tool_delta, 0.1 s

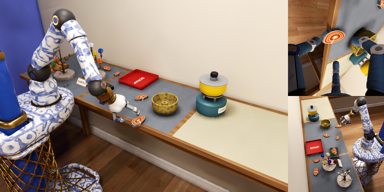R -94 703 1058, 49 78 39, 66 -62 42, 76, tips 0 -46 147, 40 23 146, -40 23 146. Base. Camera 1631, -2 50 87, 100 3 0

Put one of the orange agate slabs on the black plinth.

R513511509523479505501t500500500i500500500m500500500 B500500500
